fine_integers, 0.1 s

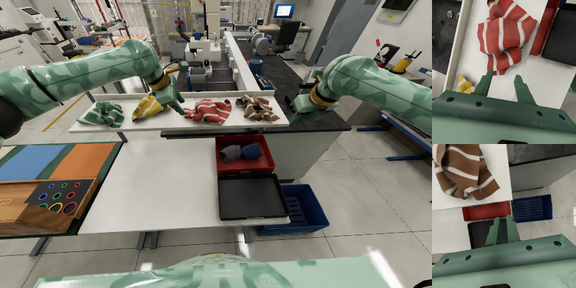R 511 -313 357, 36 4 -93, 9 -100 -1, 13. L 593 103 378, 33 -30 -89, -94 -8 -32, 46. Base. Head -3 48. Camera 112 -4 689, 67 -3 -74, -5 -100 0
51050,-31316,35666,-30607,-1323,-5813,1303,59345,10266,37804,-21912,21179,-7198,4633,0,0,0,-514,8362

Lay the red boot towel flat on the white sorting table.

51044,-31312,35685,-30607,-1324,-5812,1303,62083,11492,37130,-21872,21686,-7831,4633,-1,-19,2,-537,8376
